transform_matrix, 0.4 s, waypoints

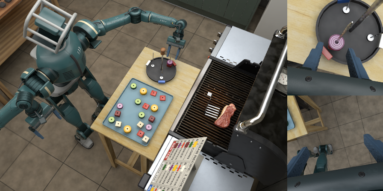R 303 -361 285, 29 -1 -96, 0 -100 1, 110. L 504 464 80, 11 -56 -82, -98 -19 0, 47. Base. Camera 943 -515 1453, -27 40 -87, 83 56 0
right matrix: 0.956 0.002 0.294 0.303 0.004 -1.000 -0.008 -0.361 0.294 0.009 -0.956 0.285; gripper: 0.110
left matrix: 0.156 -0.982 0.110 0.504 -0.804 -0.191 -0.563 0.464 0.573 0.000 -0.819 0.080; gripper: 0.047
base: 0.000 0.000 0.000

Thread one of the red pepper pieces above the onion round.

left matrix: 0.345 -0.909 0.233 0.561 -0.745 -0.416 -0.522 0.469 0.572 0.007 -0.820 0.141
